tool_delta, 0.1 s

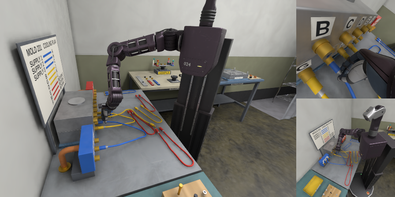R -236 521 720, -8 98 -19, -58 11 81, 6, tips 13 23 106, 19 43 104, 6 40 106, -8 34 51, -18 34 46. Base. Camera 572, 3 44 90, 100 -7 0

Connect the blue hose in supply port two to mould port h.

R511501501500501500494t502524493i499496498m498492495r500501499l501500499
